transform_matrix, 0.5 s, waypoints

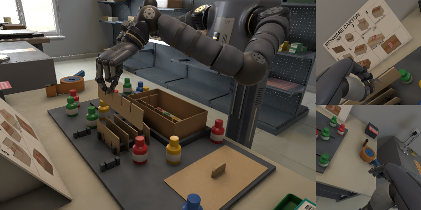R 473 -246 191, 0 0 -100, 100 0 0, 96, tips 15 -12 123, 21 106 124, 4 106 125, -13 107 122, -28 104 102. L 700 246 167, 11 3 -99, -97 -21 -11, 0, tips 15 -40 124, 24 -53 125, 6 -53 125, -10 -43 56, -22 -42 51. Base. Camera 824 847 386, -38 -83 -41, -91 41 3
right matrix: 0.000 1.000 -0.001 0.473 1.000 0.000 0.001 -0.246 0.001 -0.001 -1.000 0.191; gripper: 0.096; thumb: 0.015 -0.012 0.123; index: 0.021 0.106 0.124; middle: 0.004 0.106 0.125; ring: -0.013 0.107 0.122; little: -0.028 0.104 0.102
left matrix: 0.211 -0.971 0.111 0.700 -0.977 -0.209 0.026 0.246 -0.002 -0.114 -0.993 0.167; gripper: 0.000; thumb: 0.015 -0.040 0.124; index: 0.024 -0.053 0.125; middle: 0.006 -0.053 0.125; ring: -0.010 -0.043 0.056; little: -0.022 -0.042 0.051
base: 0.000 0.000 0.000

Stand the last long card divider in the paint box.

right matrix: 0.000 1.000 0.001 0.472 1.000 0.000 -0.002 -0.246 -0.002 0.001 -1.000 0.191
left matrix: 0.114 -0.989 0.091 0.582 -0.993 -0.112 0.024 0.213 -0.013 -0.093 -0.996 0.167; thumb: 0.016 -0.052 0.120; index: 0.023 -0.048 0.123; middle: 0.006 -0.046 0.122; little: -0.021 -0.041 0.051
